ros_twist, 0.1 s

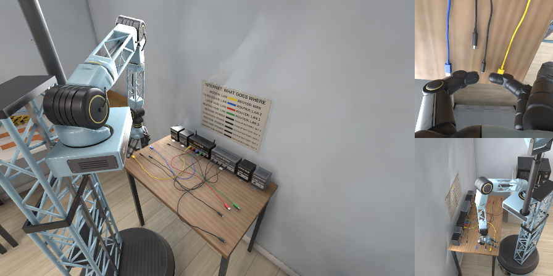R 149 500 65, -3 -4 -100, -76 -65 5, 18, tips 0 -22 158, 30 121 160, 0 20 161, -30 125 157. Base. Camera 323 -640 881, 22 81 -55, 97 -23 5

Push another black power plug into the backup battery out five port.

twist: {linear: {x: 0.018, y: -0.044, z: -0.093}, angular: {x: 0.00, y: 0.00, z: -0.26}}
gripper: {position: 0.019}
thumb: {thumb_x: 0.000, thumb_y: 0.000, thumb_z: 0.000}
index: {index_x: 0.000, index_y: 0.000, index_z: 0.000}
middle: {middle_x: 0.000, middle_y: 0.000, middle_z: 0.000}
ring: {ring_x: 0.000, ring_y: 0.000, ring_z: 0.000}
cmd_vel: {linear: {x: 0.000, y: 0.000}, angular: {z: 0.00}}
